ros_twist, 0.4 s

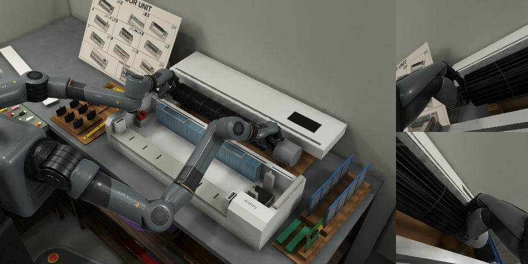R 559 -686 126, 16 -41 -90, 82 -45 36, 1, tips 15 34 123, 25 61 124, 6 43 72, -13 40 64. L 697 -237 128, 45 -19 -87, -89 3 -46, 9, tips 17 -26 123, 25 -60 125, 6 -44 75, -13 -40 67. Base. Camera -474 -868 1165, 66 30 -69, 41 -91 0

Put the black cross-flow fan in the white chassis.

right_twist: {linear: {x: -0.001, y: 0.000, z: 0.026}, angular: {x: 0.01, y: 0.00, z: 0.01}}
right_gripper: {position: 0.000}
right_thumb: {thumb_x: 0.003, thumb_y: 0.006, thumb_z: -0.006}
right_index: {index_x: 0.001, index_y: -0.006, index_z: -0.005}
right_middle: {middle_x: 0.000, middle_y: 0.000, middle_z: -0.011}
right_ring: {ring_x: 0.000, ring_y: 0.000, ring_z: -0.010}
left_twist: {linear: {x: 0.001, y: 0.000, z: 0.024}, angular: {x: 0.00, y: 0.00, z: 0.00}}
left_gripper: {position: 0.000}
left_thumb: {thumb_x: 0.008, thumb_y: -0.071, thumb_z: -0.033}
left_index: {index_x: -0.007, index_y: 0.065, index_z: -0.042}
left_middle: {middle_x: 0.000, middle_y: 0.000, middle_z: -0.010}
left_ring: {ring_x: 0.000, ring_y: -0.002, ring_z: -0.012}
cmd_vel: {linear: {x: 0.000, y: 0.000}, angular: {z: 0.000}}
